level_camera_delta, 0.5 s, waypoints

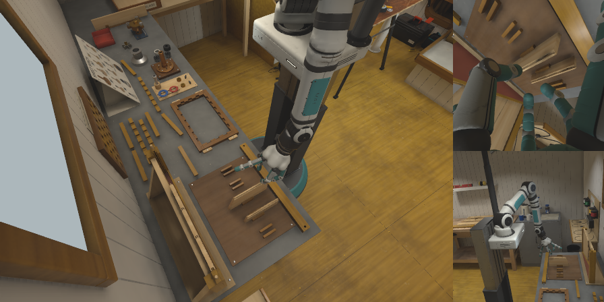R 122 825 418, -37 91 -16, 42 1 -91, 41, tips 0 -29 146, 113 -36 129, 17 23 147, -17 23 147, -113 -37 129. Base. Camera 993, -2 84 54, 100 3 0

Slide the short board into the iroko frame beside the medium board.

R538534519497490505501t500501500i499500500m500500500r500500500l500500500 B500500500
